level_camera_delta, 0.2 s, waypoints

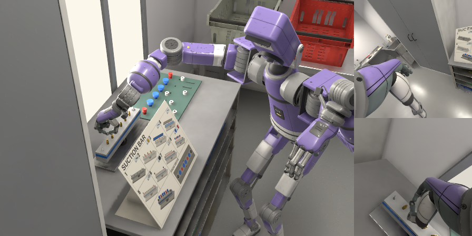R -294 1116 1312, 0 100 0, -99 0 13, 4, tips 17 33 106, 18 59 108, 6 44 65, -10 42 57. L 351 812 832, 0 100 0, 79 0 61, 96, tips 15 12 123, 21 -106 124, 4 -106 125, -13 -107 122. Base. Camera 2033, 0 62 79, 100 0 0

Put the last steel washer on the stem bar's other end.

R489500474500485500496t500503498i500496498m500500500r500499501 L500500500500500500500 B500500500
